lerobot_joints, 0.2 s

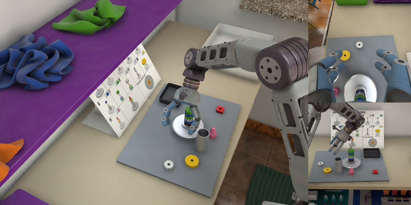R joints 49 33 95 30 78 -48, 719 -292 987, 14 59 -79, 97 -24 -1, 81, tips 18 -49 147, 18 49 147, -18 48 146, -18 -48 146. Torso joints 369. Base. Camera 669 422 1821, 14 -69 -71, -98 -19 -1
{"j1.pos": 48.7, "j2.pos": 33.0, "j3.pos": 94.5, "j4.pos": 30.5, "j5.pos": 78.2, "j6.pos": -48.0, "grip.pos": 64, "thumb_x.pos": 18.3, "thumb_y.pos": -48.7, "thumb_z.pos": 146.8, "index_x.pos": 18.4, "index_y.pos": 48.6, "index_z.pos": 146.9, "middle_x.pos": -18.4, "middle_y.pos": 47.9, "middle_z.pos": 146.3, "ring_x.pos": -18.4, "ring_y.pos": -48.4, "ring_z.pos": 146.3, "t1.pos": 369.1, "forward.pos": 0.0, "left.pos": 0.0, "turn_left.pos": 0.0}

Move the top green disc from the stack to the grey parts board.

{"j1.pos": 51.9, "j2.pos": 34.0, "j3.pos": 87.5, "j4.pos": 28.6, "j5.pos": 84.8, "j6.pos": -47.3, "grip.pos": 65, "thumb_x.pos": 18.3, "thumb_y.pos": -48.9, "thumb_z.pos": 146.9, "index_x.pos": 18.4, "index_y.pos": 48.9, "index_z.pos": 146.9, "middle_x.pos": -18.4, "middle_y.pos": 48.2, "middle_z.pos": 146.3, "ring_x.pos": -18.4, "ring_y.pos": -48.7, "ring_z.pos": 146.3, "t1.pos": 369.1, "forward.pos": 0.0, "left.pos": 0.1, "turn_left.pos": 0.0}
